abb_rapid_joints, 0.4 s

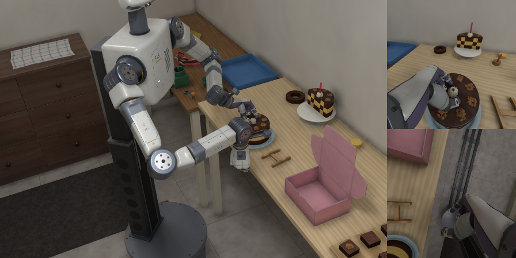R joints 42 32 -59 97 59 -90 123, 481 -81 102, -23 68 -69, 22 -66 -72, 27, tips 15 17 125, 15 76 126, 6 44 74, -10 40 66, -22 39 59. L joints 19 43 -66 124 -15 -102 149, 439 215 102, 57 -15 -81, -28 -96 -1, 24, tips 15 -19 125, 15 -73 126, 7 -43 72, -10 -41 63, -21 -39 57. Torso joints 847. Base. Camera 873 -1400 1271, -34 74 -59, 93 36 -9
T_ROB_R: MoveAbsJ [42.4,32.1,-58.6,97.1,59.1,-90.3,123.5], vmax, fine, tool0;
T_ROB_R: g_MoveTo 27.5;
T_ROB_R: Set_thumb [15.0,17.4,124.7];
T_ROB_R: Set_index [15.2,76.2,125.8];
T_ROB_R: Set_middle [6.3,43.6,74.0];
T_ROB_R: Set_ring [-9.9,40.0,66.4];
T_ROB_R: Set_little [-21.5,39.1,59.3];
T_ROB_L: MoveAbsJ [19.4,43.0,-66.1,123.9,-15.0,-102.3,149.2], vmax, fine, tool0;
T_ROB_L: g_MoveTo 23.6;
T_ROB_L: Set_thumb [15.2,-19.4,124.7];
T_ROB_L: Set_index [14.9,-72.8,125.7];
T_ROB_L: Set_middle [6.7,-43.3,71.8];
T_ROB_L: Set_ring [-9.5,-40.7,63.1];
T_ROB_L: Set_little [-21.4,-38.6,57.2];
Set_torso [847.0];
Set_base [0.0,0.0,0.0];

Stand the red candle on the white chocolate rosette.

T_ROB_R: MoveAbsJ [42.5,32.0,-58.6,96.8,59.1,-90.2,123.3], vmax, fine, tool0;
T_ROB_R: g_MoveTo 27.7;
T_ROB_R: Set_thumb [15.1,17.3,124.7];
T_ROB_R: Set_index [15.2,76.3,125.8];
T_ROB_R: Set_middle [6.2,43.7,73.5];
T_ROB_R: Set_ring [-9.9,40.0,66.5];
T_ROB_R: Set_little [-21.1,38.7,59.9];
T_ROB_L: MoveAbsJ [23.8,43.1,-63.6,123.7,-11.1,-101.9,146.2], vmax, fine, tool0;
T_ROB_L: g_MoveTo 22.1;
T_ROB_L: Set_thumb [15.2,-20.4,124.7];
T_ROB_L: Set_index [14.9,-73.4,125.7];
T_ROB_L: Set_middle [6.7,-43.3,73.8];
T_ROB_L: Set_ring [-9.5,-40.6,65.9];
T_ROB_L: Set_little [-20.6,-38.2,58.1];
